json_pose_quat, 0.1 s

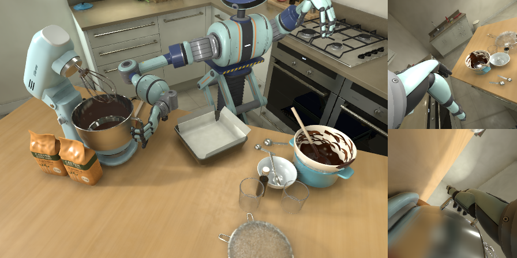R 361 -692 132, -13 -99 1, 99 -13 1, 0, tips 65 95 80, 23 74 102, 4 77 108, -13 72 103. L 469 -6 396, 0 0 -100, -100 -9 0, 96, tips 15 12 123, 21 -106 124, 4 -106 125, -13 -107 122. Camera 1122 -806 780, -67 33 -66, 47 88 -3
{"right": {"position": [0.361, -0.692, 0.132], "rotation": [0.469, 0.532, 0.462, -0.533], "gripper": 0.000, "thumb": [0.065, 0.095, 0.080], "index": [0.023, 0.074, 0.102], "middle": [0.004, 0.077, 0.108], "ring": [-0.013, 0.072, 0.103]}, "left": {"position": [0.469, -0.006, 0.396], "rotation": [0.001, -0.737, 0.676, 0.001], "gripper": 0.096, "thumb": [0.015, 0.012, 0.123], "index": [0.021, -0.106, 0.124], "middle": [0.004, -0.106, 0.125], "ring": [-0.013, -0.107, 0.122]}}

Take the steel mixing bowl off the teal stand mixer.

{"right": {"position": [0.363, -0.694, 0.132], "index": [0.022, 0.063, 0.093], "middle": [0.004, 0.064, 0.099], "ring": [-0.012, 0.061, 0.094]}}
